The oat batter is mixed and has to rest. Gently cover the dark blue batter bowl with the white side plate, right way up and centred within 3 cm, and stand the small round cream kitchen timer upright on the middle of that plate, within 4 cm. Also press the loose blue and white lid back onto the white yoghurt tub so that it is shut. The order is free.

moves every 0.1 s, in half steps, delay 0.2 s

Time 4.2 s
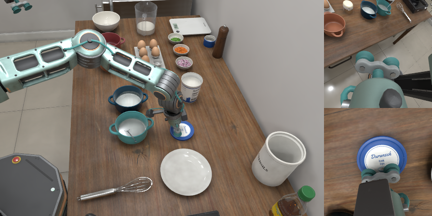C548 R525706412522597505524500403000e450621421 L372634494560561449444486418040e269568510

R508430530503492488500e478468526
R510426545505492487500
R513422554505492485500
R514420556505492485500
R515420561505490485500
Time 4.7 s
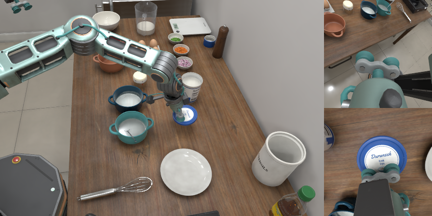C548 R527687421531594510530500405000e445611427 L371634494560561449444486418040e269568510

R516426565505490487500
R520442576503488488500
R522462587502488492500
R524484593501490496500
R525498592500490498500
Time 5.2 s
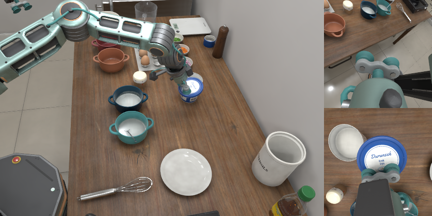C548 R532669442540590517540499408000e441604429 L371634494560561449444487418040e269568510

R521506580500490500500
R517506563500492500500
R509502535
R504500511
hold
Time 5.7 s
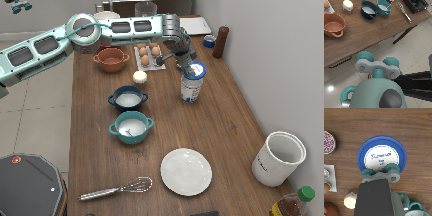C548 R537670458538590518546499411000e449611421 L371634494560561449444487418040e269568510

hold
R495520497499500504500
R490538492496500507500e508526490
R490540490496500509500e513528487
R492532492496500507500
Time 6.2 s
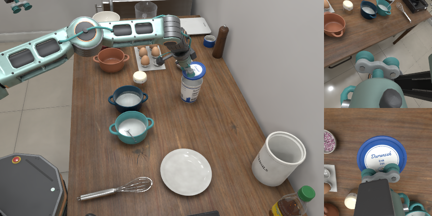C548 R535673458536592518546499411000e450614420 L371634494560561449444487418040e269568510

R495524495
R498518500
R503512505
R509508506500498500500
R510510508497498503500
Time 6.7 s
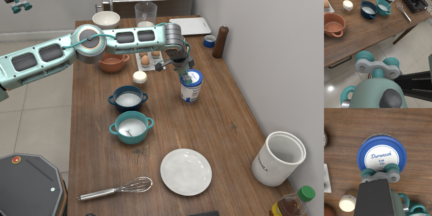C548 R534680457533593516546499411000e452617418 L371634494560561449444487418040e269568510

R513502505497500505500e527544453
R516500502496502509500e513530476
R510500500493500515500e505526495
R502502502493500515500e497528505
R498504502496500509500
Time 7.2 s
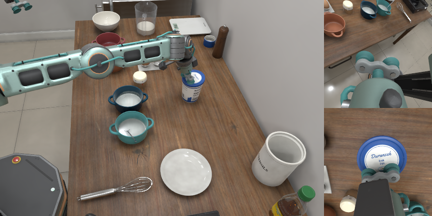C548 R537680458524596512546499411000e456626410 L371634494560561449444487418040e269568510

R500510500
R500516500
R500522500e496502507
R502528500e496502507 Le500500498
R502534500e496510507
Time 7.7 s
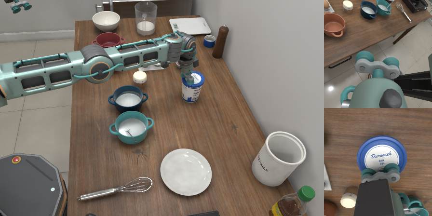C548 R536681458520597511547500412000e456628411 L371634494560561449444487418040e269569509

R506540499e497512505 Le503494503
R506540499e497514503
Re500510502 Le503490505
hold
hold
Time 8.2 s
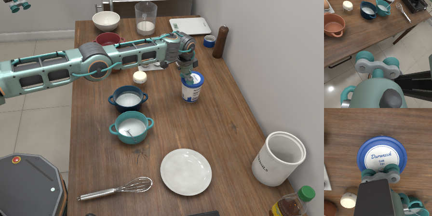C548 R536681458520597510547500412000e455628412 L370634494561561449444487418040e269567510

R506528499
R506518499
R506510499
R506500499
R504490499
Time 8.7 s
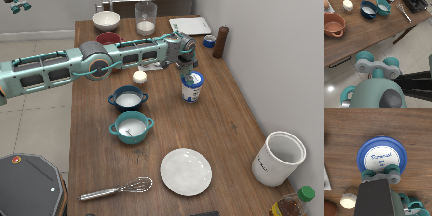C548 R536682458519598510547500412000e456626412 L371634494560561449444487418040e269568510

R502484500
R502482502
hold
R502496500500502498500
R502498500
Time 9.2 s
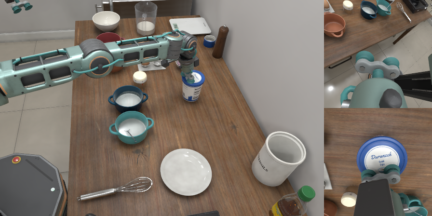C548 R536680458519598510547500412000e455624412 L371634494560561449444487418040e269568510

R502498500500500498500
hold
R500496500
R500498500
R500502502
